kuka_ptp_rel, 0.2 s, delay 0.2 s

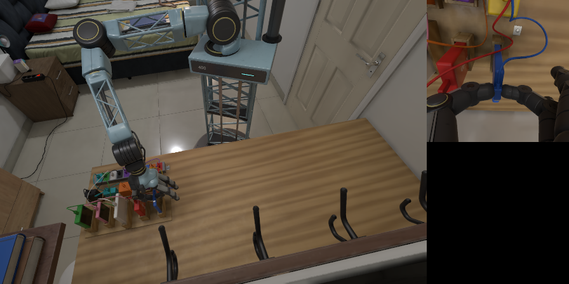R joints 65 88 64 109 83 -50 102, 687 -127 159, 20 18 -96, -54 84 5, 6, tips 0 -16 158, 30 96 176, 0 13 160, -30 95 176. Torso joints 727. Camera 904 252 1016, -54 -21 -81, -31 95 -4

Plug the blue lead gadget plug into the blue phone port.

PTP_REL {A1 -0.02, A2 0.04, A3 -0.03, A4 -0.06, A5 -0.02, A6 0.02, A7 -0.02}
GRIP(0.0)
SET_thumb({thumb_x 0.0, thumb_y -11.4, thumb_z 9.0})
SET_index({index_x 0.0, index_y -3.1, index_z 1.1})
SET_middle({middle_x 0.0, middle_y 17.7, middle_z 15.8})
SET_ring({ring_x 0.0, ring_y -1.7, ring_z 0.9})
